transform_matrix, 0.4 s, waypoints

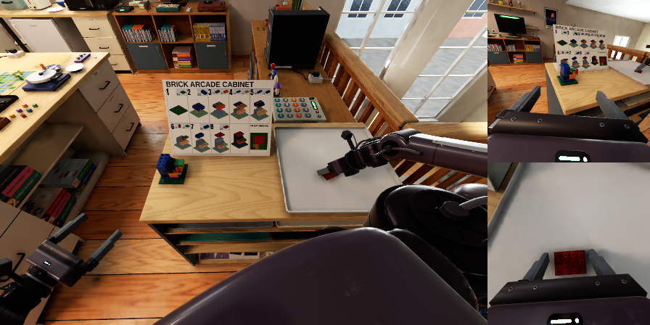R 329 -557 26, 45 -4 -89, -9 -100 0, 78. L 461 198 130, 60 -78 -19, -79 -61 0, 110. Base. Head -31 51. Camera 118 -39 616, 54 -32 -78, -51 -86 0
right matrix: 0.886 -0.088 0.454 0.329 -0.078 -0.996 -0.040 -0.557 0.456 0.000 -0.890 0.026; gripper: 0.078
left matrix: 0.116 -0.790 0.603 0.461 -0.150 -0.614 -0.775 0.198 0.982 -0.001 -0.190 0.130; gripper: 0.110
base: 0.000 0.000 0.000
head: -0.534 0.892

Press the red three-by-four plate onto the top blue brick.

right matrix: 0.886 -0.089 0.455 0.329 -0.079 -0.996 -0.041 -0.557 0.457 0.001 -0.890 0.020; gripper: 0.038
left matrix: 0.121 -0.787 0.605 0.461 -0.150 -0.617 -0.773 0.199 0.981 0.002 -0.193 0.130
head: -0.520 0.892
